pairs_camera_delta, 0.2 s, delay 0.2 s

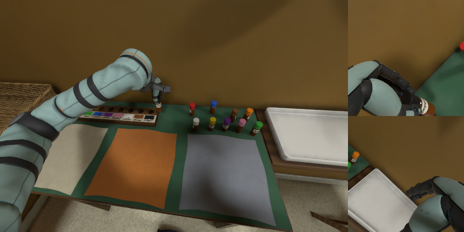R 429 24 224, 5 65 76, 19 -75 63, 81, tips 13 -10 103, 18 89 104, 3 90 105. L -59 -63 517, 6 65 75, -14 75 -64, 14, tips 13 -25 104, 18 -51 105, 3 -53 105. Base. Head 12 34. Camera 466, -5 -65 -76

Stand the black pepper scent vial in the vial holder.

R: position x=+0 y=+0 z=+0 | L: position x=-39 y=+0 z=+31 rotation rx=+0.0 ry=-0.9 rz=-0.3 grip=-14 thumb thumb_x=+2 thumb_y=-15 thumb_z=-5 index index_x=+0 index_y=+10 index_z=-3 middle middle_x=+1 middle_y=+4 middle_z=-2 | base forward=+0 left=+0 turn_left=+0.0
